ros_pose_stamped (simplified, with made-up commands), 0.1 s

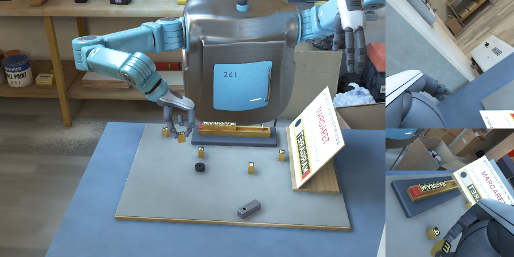R 520 -231 100, 14 0 -99, -14 99 -2, 6, tips 15 31 124, 16 61 125, 6 44 67. L 627 149 348, 0 0 -100, -100 0 0, 96, tips 15 12 123, 21 -106 124, 4 -106 125. Camera 1634 -278 816, -84 6 -53, 9 100 -3
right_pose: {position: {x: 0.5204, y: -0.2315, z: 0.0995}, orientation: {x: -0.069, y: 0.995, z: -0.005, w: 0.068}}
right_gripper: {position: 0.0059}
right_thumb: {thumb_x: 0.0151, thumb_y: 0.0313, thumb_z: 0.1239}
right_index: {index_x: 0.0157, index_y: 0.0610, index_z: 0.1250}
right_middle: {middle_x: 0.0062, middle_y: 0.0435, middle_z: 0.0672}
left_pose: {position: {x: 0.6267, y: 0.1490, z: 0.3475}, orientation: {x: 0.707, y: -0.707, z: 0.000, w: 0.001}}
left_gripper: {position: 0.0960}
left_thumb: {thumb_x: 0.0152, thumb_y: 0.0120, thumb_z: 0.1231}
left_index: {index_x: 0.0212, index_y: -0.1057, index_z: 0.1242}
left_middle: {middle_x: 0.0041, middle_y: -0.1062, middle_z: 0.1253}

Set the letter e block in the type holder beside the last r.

right_pose: {position: {x: 0.5040, y: -0.1973, z: 0.1005}, orientation: {x: 0.114, y: 0.991, z: -0.013, w: 0.069}}
right_gripper: {position: 0.0000}
right_thumb: {thumb_x: 0.0161, thumb_y: 0.0441, thumb_z: 0.1202}
right_index: {index_x: 0.0173, index_y: 0.0493, index_z: 0.1207}
right_middle: {middle_x: 0.0062, middle_y: 0.0435, middle_z: 0.0650}
left_pose: {position: {x: 0.6271, y: 0.1493, z: 0.3474}, orientation: {x: 0.707, y: -0.707, z: 0.000, w: 0.000}}
